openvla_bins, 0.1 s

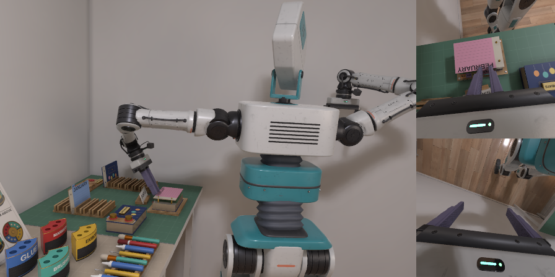R 588 -17 1376, -6 98 17, -100 -5 -8, 128. L -238 237 1375, 44 89 8, -15 16 -98, 18. Base. Camera 561, 6 -98 -17

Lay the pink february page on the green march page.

128 128 128 128 128 128 255 128 128 128 128 128 128 1 128 128 128
